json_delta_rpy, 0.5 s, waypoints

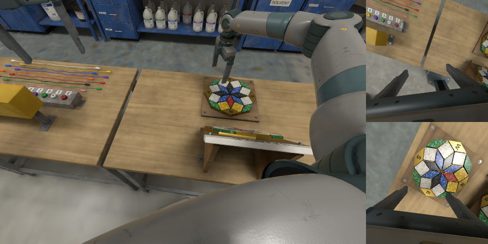R 702 -444 162, 1 0 -100, -100 9 -1, 128. L 621 174 469, 0 0 -100, 0 -100 0, 128. Base. Head -20 57. Camera 123 -25 735, 51 -19 -84, -34 -94 0

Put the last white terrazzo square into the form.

{"done": true}
